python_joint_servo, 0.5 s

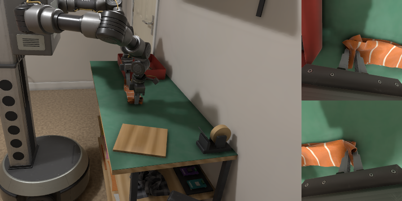R joints 96 36 -125 95 -49 9 -34, 534 -263 18, -1 19 -98, 5 -98 -19, 10. L joints 94 -1 -121 86 -48 4 1, 520 -19 15, 5 -18 -98, 4 -98 19, 16. Torso joints 676. Base. Camera 327 -1428 608, 21 87 -44, 98 -20 8
right.servo_j([1.680, 0.624, -2.180, 1.652, -0.861, 0.158, -0.591])
right.gripper.move(0.010)
left.servo_j([1.638, -0.012, -2.116, 1.497, -0.843, 0.068, 0.010])
left.gripper.move(0.016)
torso.move(0.676)
base.move(0.000, 0.000, 0.000)

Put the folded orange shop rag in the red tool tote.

right.servo_j([1.679, 0.624, -2.181, 1.650, -0.861, 0.160, -0.593])
right.gripper.move(0.007)
left.servo_j([1.633, -0.014, -2.117, 1.490, -0.837, 0.066, 0.006])
left.gripper.move(0.009)
